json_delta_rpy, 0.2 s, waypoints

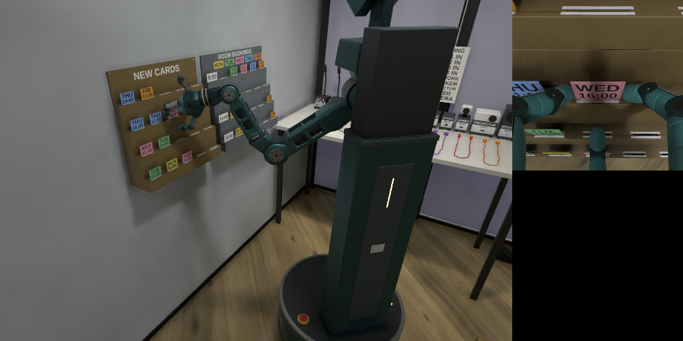R 280 616 1013, 57 59 -57, 42 -81 -41, 59, tips 0 -37 152, 33 19 152, -32 19 153. Base. Camera -864 528 1367, 87 -16 -46, -19 -98 -1

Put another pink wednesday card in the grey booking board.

{"arm": {"position": {"x": -0.2, "y": -0.2, "z": 0.2}, "grip": 0.35, "thumb": {"thumb_x": 0.0, "thumb_y": 1.7, "thumb_z": 0.0}, "index": {"index_x": -2.9, "index_y": -1.4, "index_z": 0.0}, "middle": {"middle_x": 3.1, "middle_y": -1.5, "middle_z": -0.5}}}
